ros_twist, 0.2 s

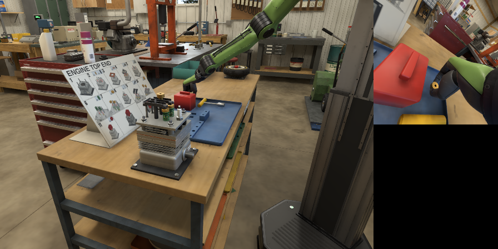R 318 -644 850, -8 -9 -99, 32 -95 6, 8, tips 15 30 124, 15 63 125, 7 44 63, -10 43 56. Base. Camera 969 365 1240, -48 -77 -42, -85 53 -1

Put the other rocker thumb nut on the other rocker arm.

twist: {linear: {x: 0.000, y: 0.001, z: 0.029}, angular: {x: 0.00, y: 0.00, z: -0.25}}
gripper: {position: 0.000}
thumb: {thumb_x: 0.005, thumb_y: -0.002, thumb_z: -0.002}
index: {index_x: 0.000, index_y: 0.000, index_z: 0.000}
middle: {middle_x: 0.000, middle_y: 0.005, middle_z: -0.003}
ring: {ring_x: 0.000, ring_y: 0.000, ring_z: 0.000}
cmd_vel: {linear: {x: 0.000, y: 0.000}, angular: {z: 0.00}}
